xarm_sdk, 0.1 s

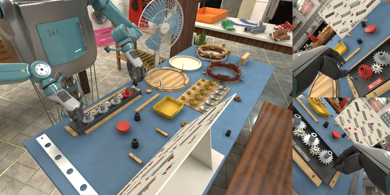R 404 -170 51, 1 0 -100, 99 17 1, 6, tips 16 36 125, 24 57 125, 7 57 126. L 426 161 102, 0 0 -100, -100 0 0, 21, tips 15 -29 124, 24 -65 125, 7 -65 126. Base. Camera 948 -388 560, -51 62 -60, 77 64 1
right.set_servo_cartesian([404.4, -169.9, 51.4, 179.7, 0.2, 99.9])
right.set_gripper_position(56)
right.move_thumb(15.6, 35.6, 124.8)
right.move_index(24.3, 56.8, 125.2)
right.move_middle(6.6, 57.1, 125.6)
left.set_servo_cartesian([426.3, 160.9, 102.5, 179.9, -0.3, -90.2])
left.set_gripper_position(188)
left.move_thumb(15.0, -28.6, 124.2)
left.move_index(23.7, -64.7, 125.3)
left.move_middle(6.6, -64.9, 125.5)
base.move(0.0, 0.0, 0.0)

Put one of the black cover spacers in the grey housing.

right.set_servo_cartesian([404.6, -170.9, 46.4, 179.7, 0.2, 99.9])
right.set_gripper_position(0)
right.move_thumb(15.7, 47.6, 121.2)
right.move_index(22.9, 50.9, 123.4)
right.move_middle(6.2, 51.3, 122.9)
left.set_servo_cartesian([426.4, 161.0, 102.4, 179.9, -0.3, -90.2])
left.set_gripper_position(187)
left.move_thumb(15.1, -28.4, 124.2)
left.move_index(23.7, -65.1, 125.3)
left.move_middle(6.8, -64.9, 125.5)
